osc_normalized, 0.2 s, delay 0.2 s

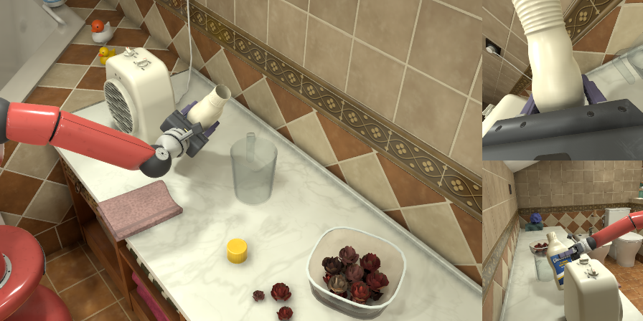R 694 -151 189, 90 44 -6, 33 -77 -55, 66. Camera 99 -1112 1004, 45 61 -65, 80 -60 0

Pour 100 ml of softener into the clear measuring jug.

[0.006, -0.052, -0.024, 0.204, 0.084, -0.010, -0.01]
